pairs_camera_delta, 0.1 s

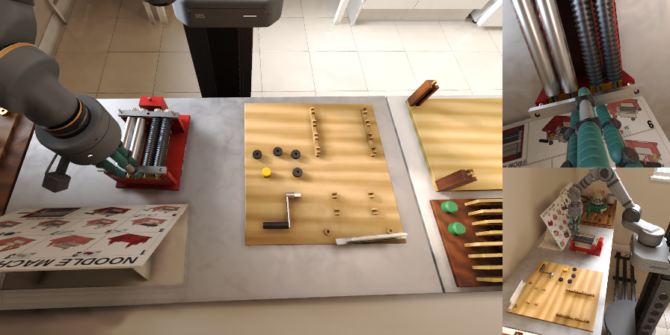R -278 4 541, -2 38 92, 88 -43 20, 25. Base. Camera 632, 2 -38 -93

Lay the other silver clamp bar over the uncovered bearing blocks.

position x=+0 y=+4 z=+10 grip=-10 | base forward=+0 left=+0 turn_left=+0.0
